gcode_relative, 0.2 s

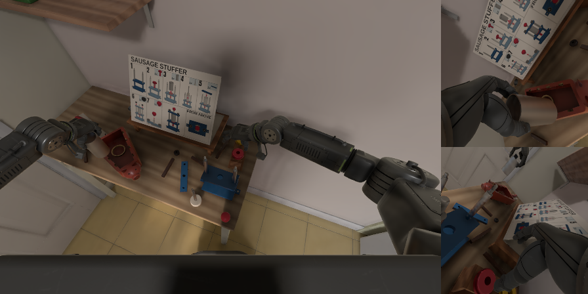R 528 -55 180, 17 8 -98, 39 91 14, 76, tips 13 -5 104, 20 84 105, 5 84 105, -8 34 55, -18 33 50. L 499 446 252, 10 35 -93, -95 31 2, 47, tips 13 -10 105, 21 -69 105, 5 -69 105, -9 -36 47, -19 -35 43. Base. Head 0 57. Camera 124 2 790, 54 0 -84, 0 -100 0

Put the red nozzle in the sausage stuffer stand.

T1 G91 G1 X10.5 Y-11.1 Z-34.6 A-2.9 B4.6 C4.2 S75.4
T2 G91 G1 X0.0 Y0.0 Z0.0 A0.0 B0.0 C0.0 S32.5
